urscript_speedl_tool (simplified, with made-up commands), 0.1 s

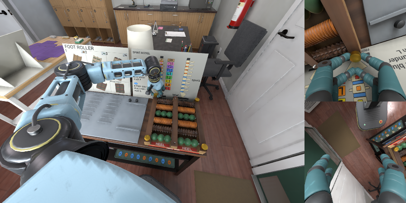R 396 285 -22, 0 100 0, -74 0 67, 112, tips 19 -66 131, 19 66 131, -19 66 131, -19 -66 131. L 28 472 488, 12 96 23, -87 -1 49, 19, tips 19 18 130, 19 -17 130, -19 -5 126, -19 5 126. Base. Head 33 49. Camera 548, 0 75 66, 100 0 0

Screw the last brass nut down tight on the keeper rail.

right: speedl(in_tool([0.002, 0.004, -0.002, 0.00, 0.00, 0.00]), a=5)
right: rq_move(0)
right: set_thumb([0.000, 0.000, 0.000])
right: set_index([0.000, 0.000, 0.000])
right: set_middle([0.000, 0.000, 0.000])
right: set_ring([0.000, 0.000, 0.000])
left: speedl(in_tool([-0.001, -0.034, -0.003, 0.55, 0.00, 1.95]), a=5)
left: rq_move(246)
left: set_thumb([0.003, 0.019, 0.019])
left: set_index([0.000, -0.026, 0.025])
left: set_middle([0.000, -0.021, 0.033])
left: set_ring([0.000, 0.031, 0.033])
set_base([0.000, 0.000, 0.00])
set_head([0.00, 0.00])
